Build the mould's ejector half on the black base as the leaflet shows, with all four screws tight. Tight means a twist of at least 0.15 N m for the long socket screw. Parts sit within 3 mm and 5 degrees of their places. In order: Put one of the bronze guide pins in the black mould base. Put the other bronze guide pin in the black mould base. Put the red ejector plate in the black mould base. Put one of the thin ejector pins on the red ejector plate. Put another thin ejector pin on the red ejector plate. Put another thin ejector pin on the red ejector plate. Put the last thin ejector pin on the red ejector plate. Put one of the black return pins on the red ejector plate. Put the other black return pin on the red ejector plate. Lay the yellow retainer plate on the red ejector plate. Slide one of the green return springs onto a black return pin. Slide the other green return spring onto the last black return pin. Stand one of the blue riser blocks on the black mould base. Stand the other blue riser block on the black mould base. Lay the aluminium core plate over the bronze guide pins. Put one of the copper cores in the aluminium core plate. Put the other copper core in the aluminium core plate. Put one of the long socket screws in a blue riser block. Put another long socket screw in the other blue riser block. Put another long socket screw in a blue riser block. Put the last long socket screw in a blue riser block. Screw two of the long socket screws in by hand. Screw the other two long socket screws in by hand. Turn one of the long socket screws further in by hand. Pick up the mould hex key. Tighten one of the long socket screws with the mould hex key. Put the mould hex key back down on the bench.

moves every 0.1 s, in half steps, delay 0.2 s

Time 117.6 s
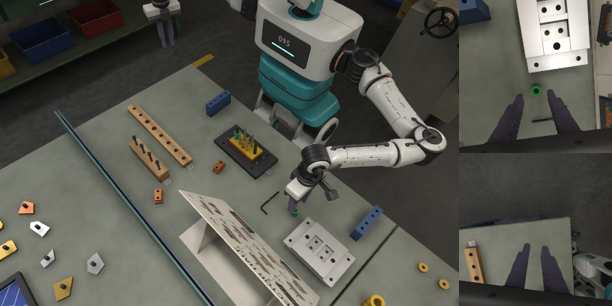C555 R437699524500600500588500547022e466659588 L556730360500600500427500432046e630665374

hold
L500516497
L501532496
L500540497
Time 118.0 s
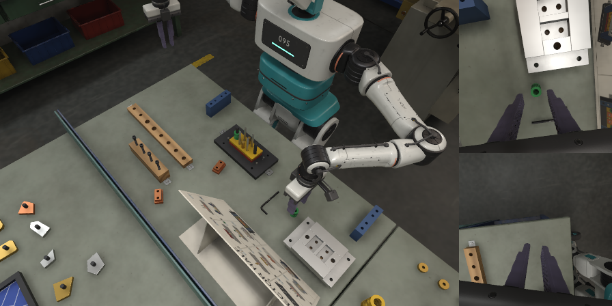C555 R437699524500600500588500547022e466659588 L556732360500600500427500432046e630666374

L500538500
L500532500e500500500
L500526500
L500516500
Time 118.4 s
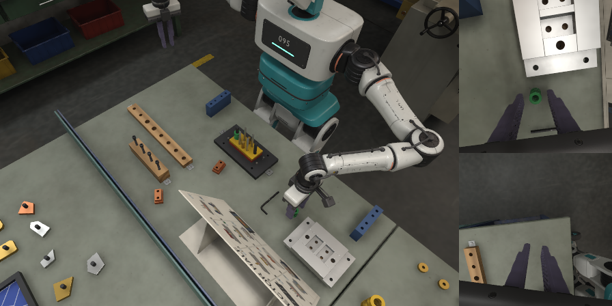C555 R437699524500600500588500547022e466659588 L556740360500600500427500432046e630667374

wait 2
L500500500500500500460
L500500500500500500460
L500500500500500500460
hold
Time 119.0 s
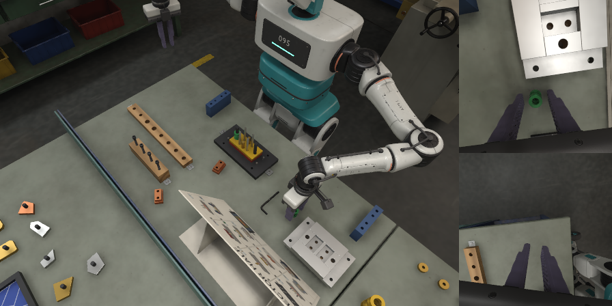C555 R437699524500600500588500547022e466659588 L556742360500600500427500432046e630667374

L500500500500500500461
hold
hold
hold
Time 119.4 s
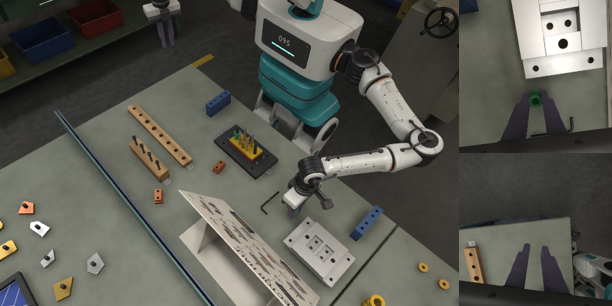C555 R437699524500600500588500547022e466659588 L556742360500600500427500432023e630667374

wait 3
L500476500
L499450501
L496430504
L491424516
L473432545
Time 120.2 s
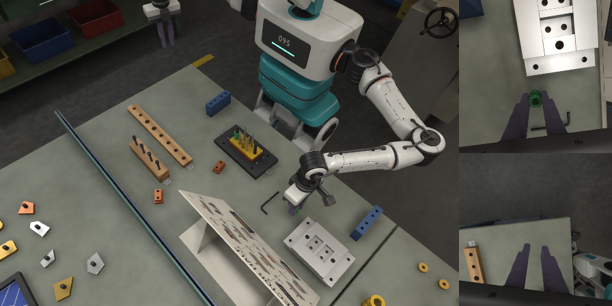C555 R437699524500600500588500547022e466659588 L556733360500600500427500432023e630665374

L455448575
L444458592
L442464601e434486484
L439466604e423482485
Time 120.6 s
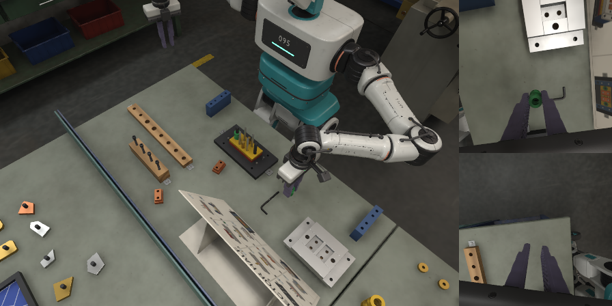C555 R437699524500600500588500547022e466659588 L547720374500600499427500432023e622663371

L439466604
L439466604
L440468600
L446478591
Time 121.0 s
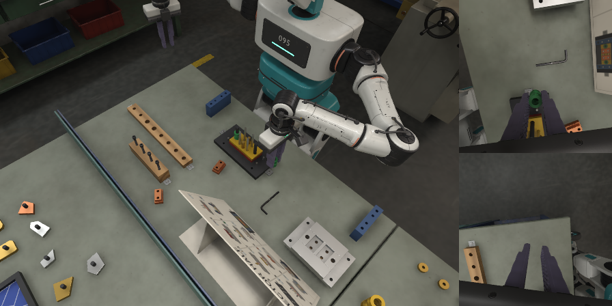C555 R437699524500600500588500547022e466659588 L535713397500600499427500432023e603659370

L455492578
L472512550e455500508
L487526521e483506504
L496522504e500506500
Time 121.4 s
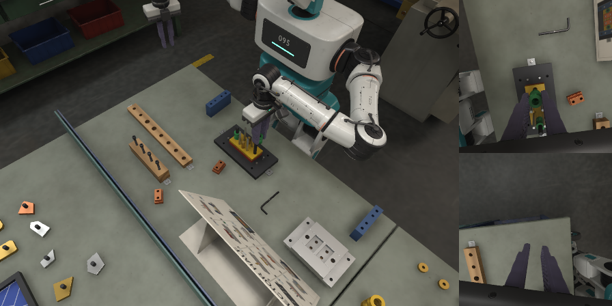C555 R437699524500600500588500547022e466659588 L525711414501600499427500432023e586658372

L500508500
hold
hold
hold
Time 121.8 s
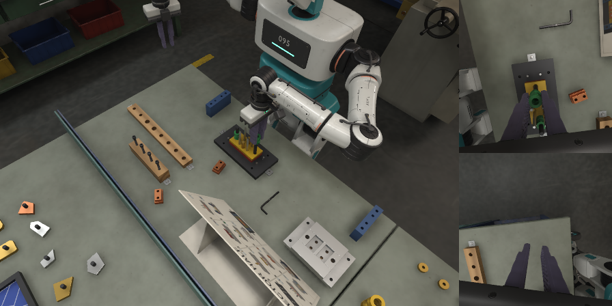C555 R437699524500600500588500547022e466659588 L525713414500600500427500432023e586658372

L500504500
L500510500
L501512501
L501512501
L500510500
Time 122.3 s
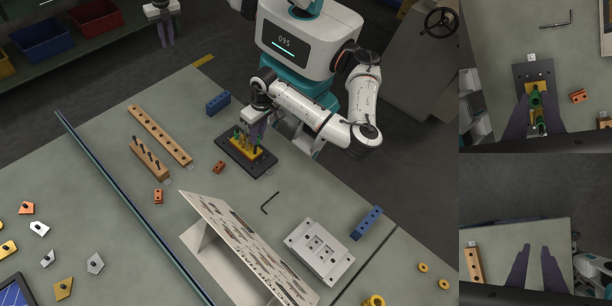C555 R437699524500600500588500547022e466659588 L525715414500600500427500432023e586659372

L500510500
L500512500
L500512500
L500510500
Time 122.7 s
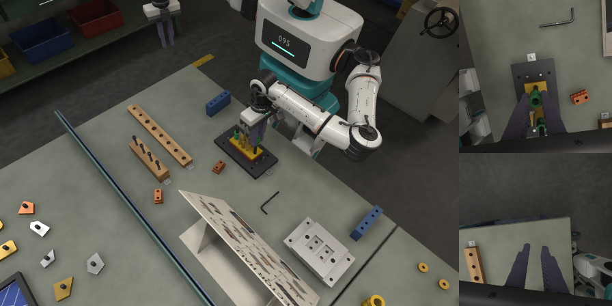C555 R437699524500600500588500547022e466659588 L525717415500600500427500432023e586661372

L500510500
L500512500
L500512500
L500510500
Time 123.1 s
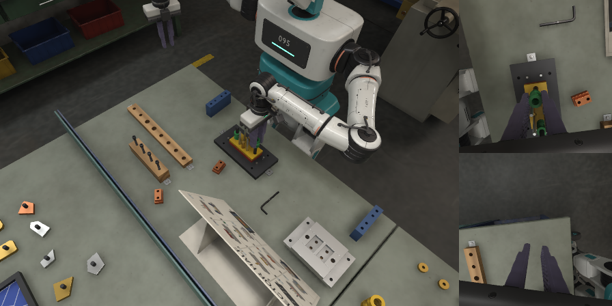C555 R437699524500600500588500547022e466659588 L525720415500600500427500432023e586662372

L500510500
L500510500
L500510500
L500512500
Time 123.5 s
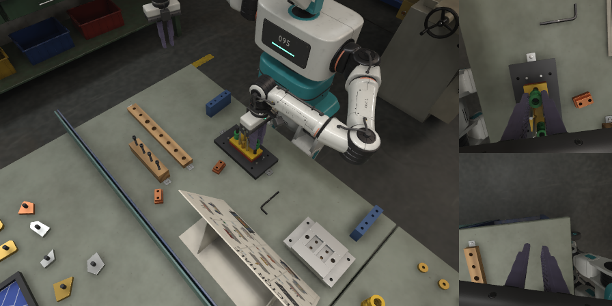C555 R437699524500600500588500547022e466659588 L525722415500600500427500432023e586663372

L500512500
L500510500
L500510500
L500512500
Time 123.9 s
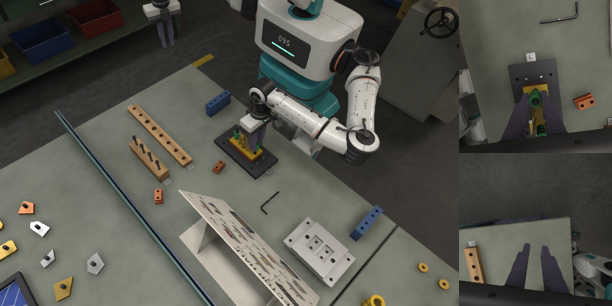C555 R437699524500600500588500547022e466659588 L525725415500600500427500432023e586664372

L500512500
L500510500
L500510500
L500510500
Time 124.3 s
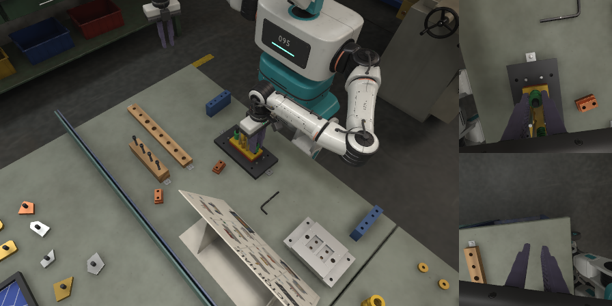C555 R437699524500600500588500547022e466659588 L525727415500600500427500432023e586666372

L501510499
L501512499
L500512500
hold
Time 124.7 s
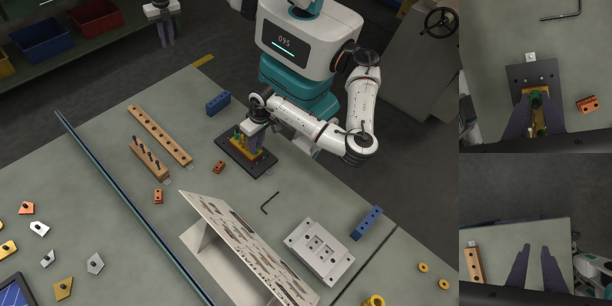C555 R437699524500600500588500547022e466659588 L525729414500600500427500432023e587667372

hold
L500500500500500500511
hold
hold
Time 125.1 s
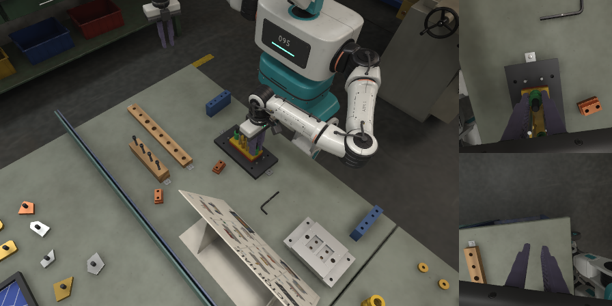C555 R437699524500600500588500547022e466659588 L525731414500600500427500432023e587667372

hold
L500498500
L500476500
L500448500
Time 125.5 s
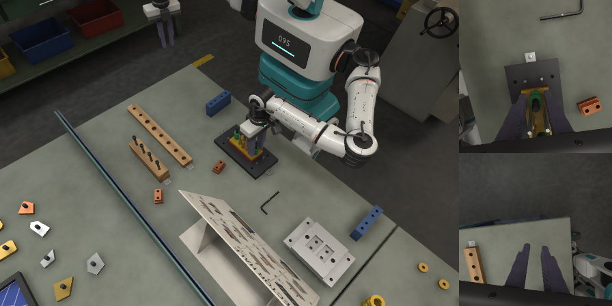C555 R437699524500600500588500547022e466659588 L525730414500600500427500432034e587667372

L500428500
L499418501500500500540
L491420516501498501540
L479430538503498503540e461458514
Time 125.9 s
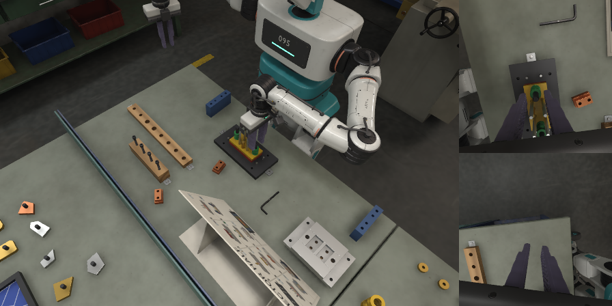C555 R437699524500600500588500547022e466659588 L525716415500600500427500432034e586661372

L461460570504498504540e438470522
L443490600506498505540e415490532
L434504613507496507540e406496542
L434506616509496508538
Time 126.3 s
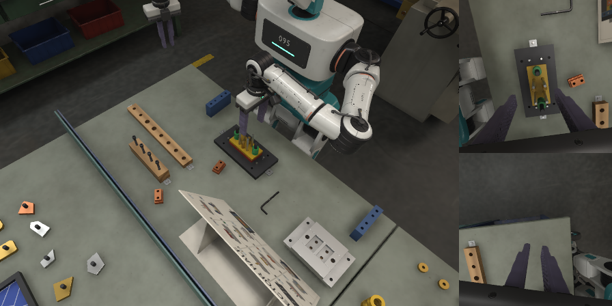C555 R437699524500600500588500547022e466659588 L517707429497600503428500431090e573655377

L436506614509496508500
L434506616508496509500
L434506616508496509500
L433508614508496509500
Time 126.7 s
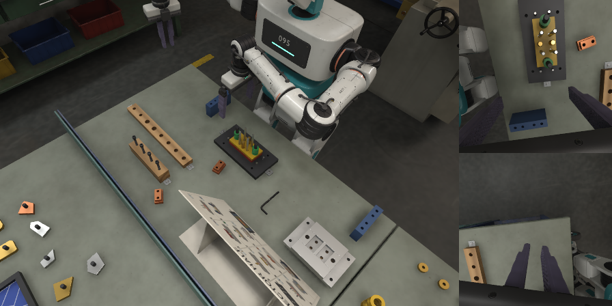C555 R437699524500600500588500547022e466659588 L503708454492599508430500429128e553654390

L438516605508496509500
L448528591509498508500e455510559
L465550557506498505500
L483570525
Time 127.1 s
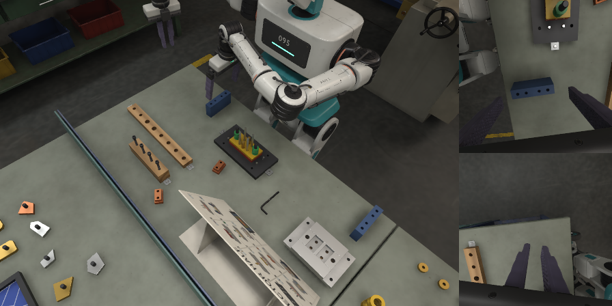C555 R437699524500600500588500547022e466659588 L491711477487598513432500427128e539655406

L495566506
L500550500
L500526497
L499508499501500501500
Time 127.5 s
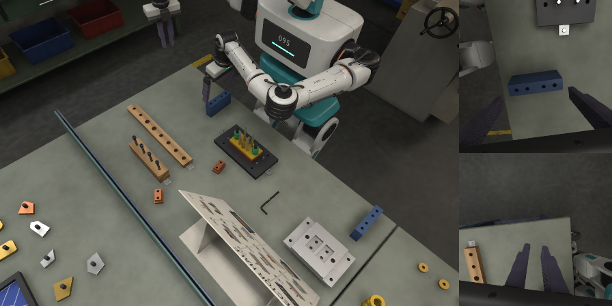C555 R437699524500600500588500547022e466659588 L489724481486598514432500426128e538662408

hold
L500500500
L500502500
L501520499
L503540497500502500500
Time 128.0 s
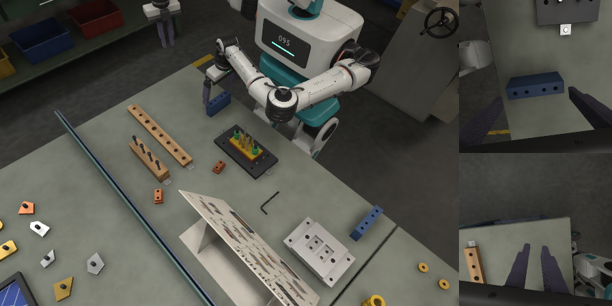C555 R437699524500600500588500547022e466659588 L489726481485598514432500427128e538663407

L501546496
L500542497
L500528500
hold
